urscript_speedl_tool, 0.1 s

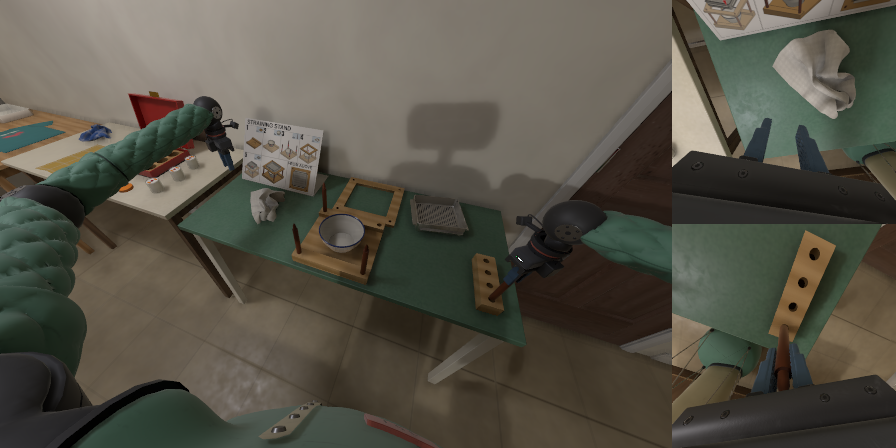R 468 522 313, 0 100 0, 97 0 25, 17. L -438 480 812, 0 100 0, 72 0 -69, 35. Base. Camera 682, 0 71 70, 100 0 0

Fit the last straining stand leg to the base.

speedl(in_tool([0.190, -0.103, -0.071, 0.00, 0.00, 0.00]), a=5) # right
rq_move(255) # right
speedl(in_tool([-0.005, 0.006, -0.009, 0.00, 0.00, 0.00]), a=5) # left
rq_move(174) # left
set_base([0.001, 0.001, 0.01])
